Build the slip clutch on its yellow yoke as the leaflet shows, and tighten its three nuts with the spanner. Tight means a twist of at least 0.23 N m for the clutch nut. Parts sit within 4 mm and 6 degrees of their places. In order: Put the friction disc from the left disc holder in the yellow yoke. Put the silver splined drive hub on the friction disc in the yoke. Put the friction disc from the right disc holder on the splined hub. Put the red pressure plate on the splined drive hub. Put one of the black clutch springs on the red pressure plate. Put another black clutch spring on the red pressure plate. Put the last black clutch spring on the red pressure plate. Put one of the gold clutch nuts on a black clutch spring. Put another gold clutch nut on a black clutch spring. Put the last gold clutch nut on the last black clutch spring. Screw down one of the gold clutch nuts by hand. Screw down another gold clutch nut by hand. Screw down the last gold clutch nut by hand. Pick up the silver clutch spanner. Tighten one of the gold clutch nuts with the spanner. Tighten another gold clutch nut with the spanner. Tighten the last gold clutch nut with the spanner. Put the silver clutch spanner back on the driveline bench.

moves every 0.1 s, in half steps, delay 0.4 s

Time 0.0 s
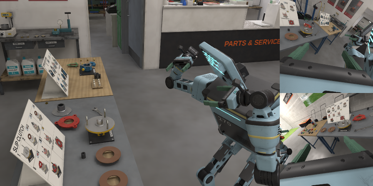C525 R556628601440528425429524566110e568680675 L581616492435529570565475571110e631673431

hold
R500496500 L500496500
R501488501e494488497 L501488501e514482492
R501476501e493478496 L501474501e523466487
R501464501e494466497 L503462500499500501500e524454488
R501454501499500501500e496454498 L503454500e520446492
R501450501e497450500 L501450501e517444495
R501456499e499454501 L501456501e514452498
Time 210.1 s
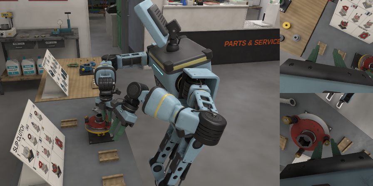C525 R458676530500600499586499448027e456622608 L473649457453586478457499590045e560614424

R499500501500546500500
R499500501501586501500
R499500501501604501500
R499500501500608500500
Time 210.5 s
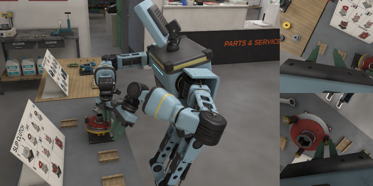C525 R458676530500600499585499447016e456622608 L473649457453586478457499590045e560614424

R499500501500610500500
R499500501500610500500
R499500501499610501500
R499500501499608501500
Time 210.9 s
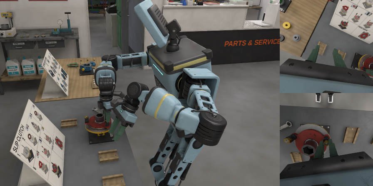C525 R458676530500600500530499405016e456622608 L474649457453586478457499590045e560614424

R497500503500610500500
R497500503500610500500
R497500503500610500500
R499500501500610500500
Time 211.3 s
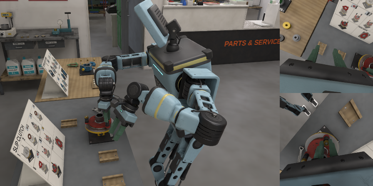C525 R458676530500600499453499412016e456623608 L473649457453586478457499590045e560614424

R499500501501610501500
R499500501501608501500
R499500501500610500500
R499500501499610501500
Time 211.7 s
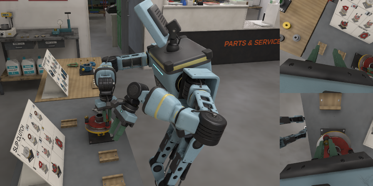C525 R458676530501600499407500464016e456624608 L474649457453586478457499590045e560614424

R500500503501608501500
R500500503500608500500
R500500503500610500500
R499500501500610500500
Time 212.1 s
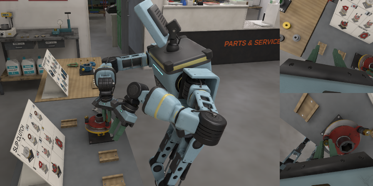C525 R458677530501600499410501543016e456625608 L473649457453586478457499590045e560614424

R499500501500608500500
R500500500500608500500
R500500500500608500500
R500500500500606500500
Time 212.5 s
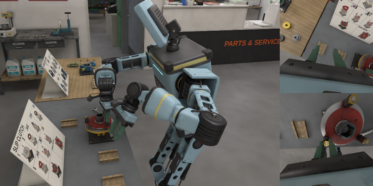C525 R458677530500600499469501595016e456627608 L473649457453586478457499590045e560614424

R500500500500608500500
R500500500500600500500
R500498500500564500500
R500498500500524500500
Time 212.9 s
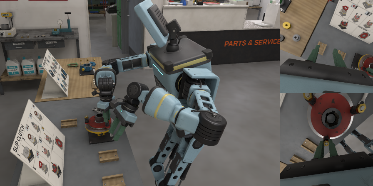C525 R458677530500600499547501588016e457629608 L473649457453586478457499590045e560614424

hold
hold
R500498500500500500511
hold
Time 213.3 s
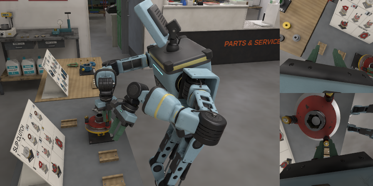C525 R458677530500600499588500548016e457631607 L473649457453586478457499590045e560614424

R500500500
hold
R500502500500492500500
R500500500500454500500
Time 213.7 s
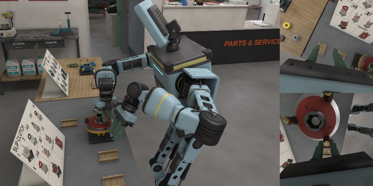C525 R458676530500600499588500547027e457631607 L473649457453586478457499590045e560614424

R500500500500414500500
R500500500500396500500
R500500500500394500500
R500500500500394500500
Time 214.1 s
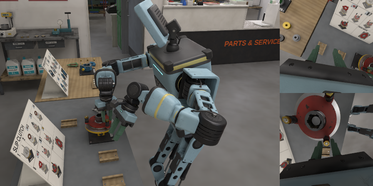C525 R458677530500600499581500559027e457630607 L473649457453586478457499590045e560614424

R500500500500392500500
R499500501500390500500
R499500501500392500500
R500500500500392500500
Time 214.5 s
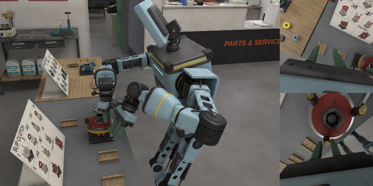C525 R458677530500600499516501599027e456628608 L473649457453586478457499590045e560614424

R501500499500394500500
R500500500500392500500
R500498500500392500500
R500498500500392500500
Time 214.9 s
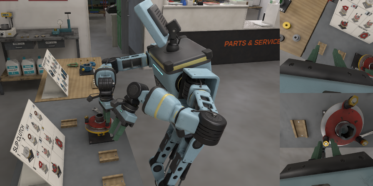C525 R458677530500600499439501579027e456626608 L473649457453586478457499590045e560614424

R500500500500390500500
R500502500500392500500
R500500500501392499500
R500500500501392499500
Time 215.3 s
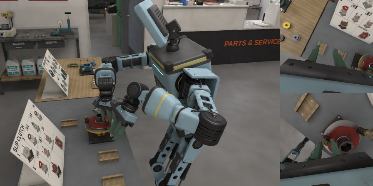C525 R458676530500600499401500511027e456625608 L473649457453586478457499590045e560614424

R500500500500394500500
R500500500500392500500
R500500500500392500500
R500500500500392500500
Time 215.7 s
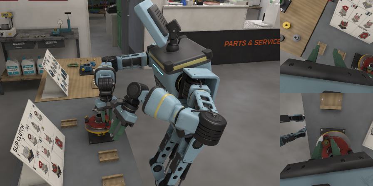C525 R458677530501600500423500436027e456624608 L473649457453586478457499590045e560614424

R500500500500392500500
R500500500500392500500
R500500500500394500500
R500500500501394499500
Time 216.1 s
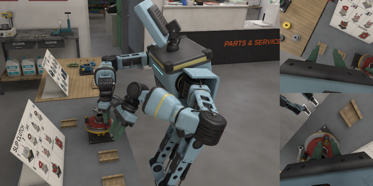C525 R458677530500600499483499401027e456623608 L473649457453586478457499590045e560614424

R500500500501398499500
R500500500500436500500
hold
hold
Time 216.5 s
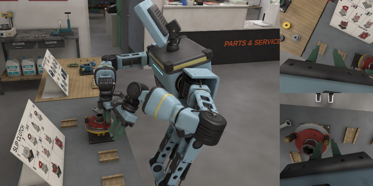C525 R458677530500600499559499419027e456622608 L473649457453586478457499590045e560614424

R500500500500500500486
hold
hold
hold
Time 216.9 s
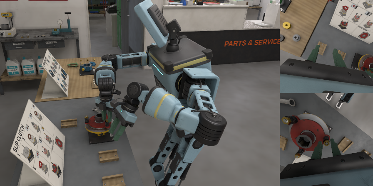C525 R458677530500600499585499448027e456621608 L473649457453586478457499590045e560614424

R499500501500508500500
R499500501501546501500
R499500501501586501500
R499500501500604500500
R499500501500606500500
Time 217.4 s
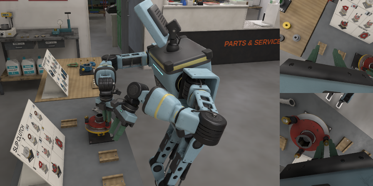C525 R458677530500600499585499447016e456622608 L474649457453586478457499590045e560614424

R499500501499608501500
R499500501499608501500
R499500501500608500500
R499500501500610500500
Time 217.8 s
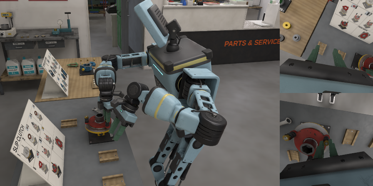C525 R458677530500600500538499408016e456622608 L474649457453586478457499590045e560614424

R499500501500608500500
R499500501500608500500
R499500501500608500500
R499500501500610500500
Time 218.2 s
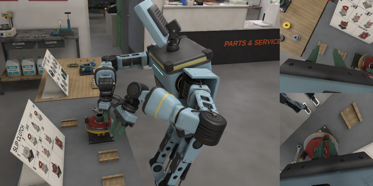C525 R458677530500600499460500408016e456623608 L473649457453586478457499590045e560614424

R499500501500608500500
R499500501501608501500
R499500501501608501500
R499500501499608501500
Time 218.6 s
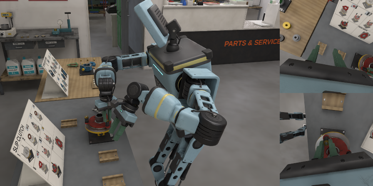C525 R458677530501600499410500456016e456624608 L473649457453586478457499590045e560614424

R499500501499608501500
R499500501500606500500
R499500501500608500500
R499500501500608500500
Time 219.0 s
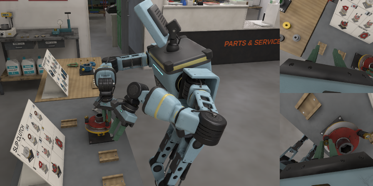C525 R458677530500600500410501544016e456626608 L473649457453586478457499590045e560614424

R499500501500608500500
R499500501500608500500
R500500500501608501500e503516497
R500500500501608501500
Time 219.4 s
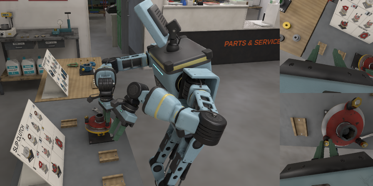C525 R458677530500600499469501595016e456627608 L474649457453586478457499590045e560614424

R500500500500608500500
R500500500499602501500
R500500500499564501500
R500500500500524500500
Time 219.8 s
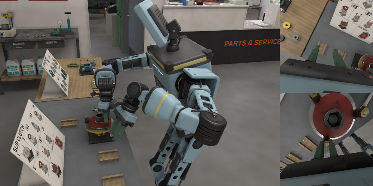C525 R458677530500600500538500593016e457629607 L473649457453586478457499590045e560614424

hold
hold
R500500500500498500511
hold
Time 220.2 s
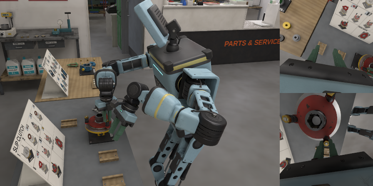C525 R458677530500600500587500549016e457632607 L473649457453586478457499590045e560614424

hold
hold
R500500500500494500500
R500500500500456500500
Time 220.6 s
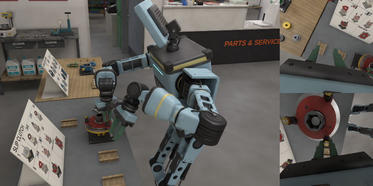C525 R458677530500600500588500548024e457632607 L473649457453586478457499590045e560614424

R500500500500416500500
R500500500501396499500
R500498500501392499500
R500498500500392500500
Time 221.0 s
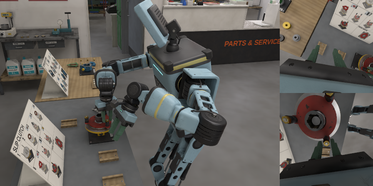C525 R458677530500600500581500559027e457631607 L473649457453586478457499590045e560614424

R500500500500392500500
R500500500500390500500
R499500501500392500500
R499500501500392500500
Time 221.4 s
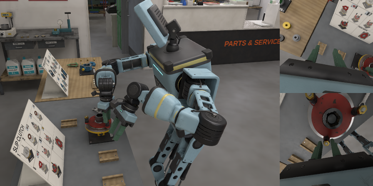C525 R458677530500600500516500599027e456629607 L473649457453586478457499590045e560614424

R500500500501392499500
R501500499501394499500
R500500500500392500500
R500500500500392500500
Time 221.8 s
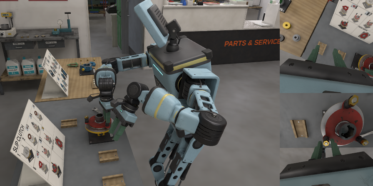C525 R458677531500600499447500585027e456627608 L473649457453586478457499590045e560614424

R500500500500392500500
R500500500500392500500
R500500500501392499500
R500500500501392499500
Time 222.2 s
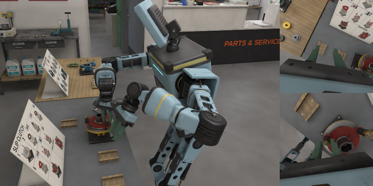C525 R458677530500600500401500511027e456625608 L473649457453586478457499590045e560614424

R500500500500392500500
R499500501500392500500
R500500500501392499500
R500500500501394499500
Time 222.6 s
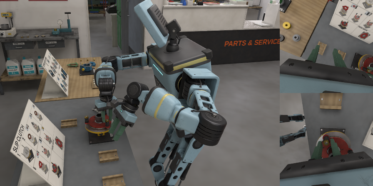C525 R458677530500600500423500436027e456624608 L473649457453586478457499590045e560614424

R500500500500392500500
R500500500500390500500
R500500500500392500500
R500500500501392499500
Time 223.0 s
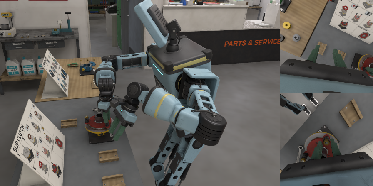C525 R458677530500600500483500401027e456623608 L473649457453586478457499590045e560614424

R500500500501400499500
R500500500500438500500
R500500500500476500500
hold
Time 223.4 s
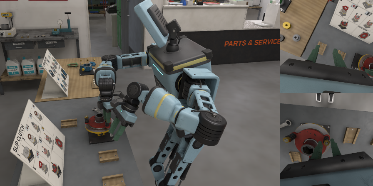C525 R458677530500600499560500420027e456622608 L473649457453586478457499590045e560614424

R500500500500500500486
hold
hold
hold
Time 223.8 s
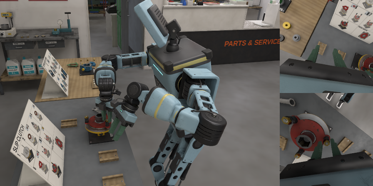C525 R458677530500600499585500448027e456622608 L473649457453586478457499590045e560614424

R499500501500508500500
R499500501500544500500
R499500501500584500500
R499500501500604500500
R499500501500606500500
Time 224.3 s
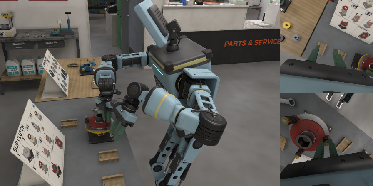C525 R458677530500600499585499448016e456622608 L474649457453586478457499590045e560614424

R499500501500608500500
R499500501500608500500
R499500501501608501500
R499500501501608501500
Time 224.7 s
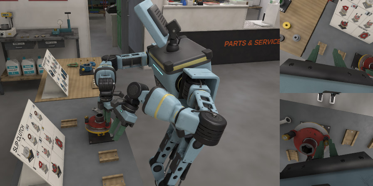C525 R458677530500600499541499409016e456622608 L474649457453586478457499590045e560614424

R499500501500608500500
R499500501499608501500
R499500501499606501500
R499500501500604500500
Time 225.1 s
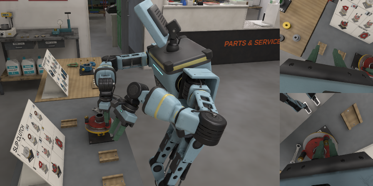C525 R458677530500600500473500404016e456623608 L473649457453586478457499590045e560614424

R499500501500606500500
R499500501500608500500
R499500501500606500500
R499500501500606500500
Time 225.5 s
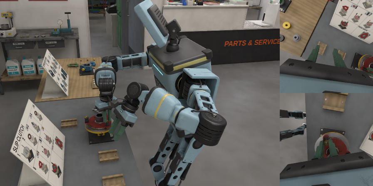C525 R458677530500600499408500460016e456624608 L473649457453586478457499590045e560614424

R499500501500606500500
R499500501500606500500
R499500501500606500500
R499500501500606500500
